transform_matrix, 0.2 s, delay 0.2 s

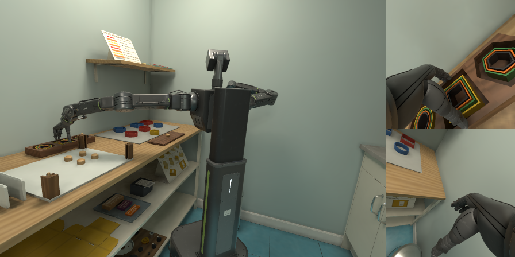R 406 -286 226, 0 0 -100, 100 0 0, 81, tips 13 -10 103, 18 89 104, 3 90 105, -11 90 102, -24 88 86. L 341 811 52, 1 1 -100, -73 -68 -1, 81, tips 10 9 103, 18 -85 105, 4 -89 105, -9 -35 48, -18 -34 44. Base. Camera -983 678 406, 87 -45 -22, -45 -89 6
right matrix: 0.000 1.000 -0.002 0.406 1.000 0.000 0.000 -0.286 0.000 -0.002 -1.000 0.226; gripper: 0.081; thumb: 0.013 -0.010 0.103; index: 0.018 0.089 0.104; middle: 0.003 0.090 0.105; ring: -0.011 0.090 0.102; little: -0.024 0.088 0.086
left matrix: 0.682 -0.731 0.007 0.341 -0.731 -0.682 0.009 0.811 -0.002 -0.011 -1.000 0.052; gripper: 0.081; thumb: 0.010 0.009 0.103; index: 0.018 -0.085 0.105; middle: 0.004 -0.089 0.105; ring: -0.009 -0.035 0.048; little: -0.018 -0.034 0.044
base: 0.000 0.000 0.000

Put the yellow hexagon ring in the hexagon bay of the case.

right matrix: 0.000 1.000 -0.002 0.406 1.000 0.000 0.001 -0.286 0.001 -0.002 -1.000 0.226
left matrix: 0.675 -0.738 0.006 0.343 -0.738 -0.675 0.008 0.804 -0.002 -0.010 -1.000 0.087; gripper: 0.080; thumb: 0.012 0.008 0.104; index: 0.020 -0.086 0.105; middle: 0.006 -0.086 0.105; ring: -0.008 -0.034 0.054; little: -0.018 -0.033 0.049
